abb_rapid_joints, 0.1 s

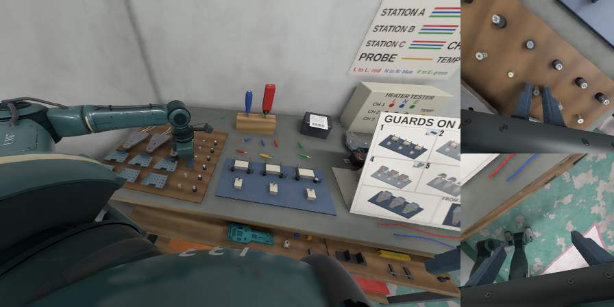R joints 65 77 -60 127 89 -98 48, 346 -320 109, 0 0 -100, 0 -100 0, 110. L joints 80 79 -91 114 83 -81 -14, 383 372 33, 2 0 -100, -77 -64 -1, 18. Torso joints 377. Base. Head 29 43. Camera 101 41 461, 64 36 -68, 49 -87 0
T_ROB_R: MoveAbsJ [65.2,77.1,-59.7,126.7,89.2,-98.0,48.2], vmax, fine, tool0;
T_ROB_R: g_MoveTo 110.0;
T_ROB_L: MoveAbsJ [80.0,78.8,-90.7,114.3,83.2,-80.6,-14.1], vmax, fine, tool0;
T_ROB_L: g_MoveTo 18.1;
Set_torso [377.4];
Set_base [0.0,0.0,0.0];
Set_head [29.4,43.0];

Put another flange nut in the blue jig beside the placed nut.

T_ROB_L: g_MoveTo 8.1;
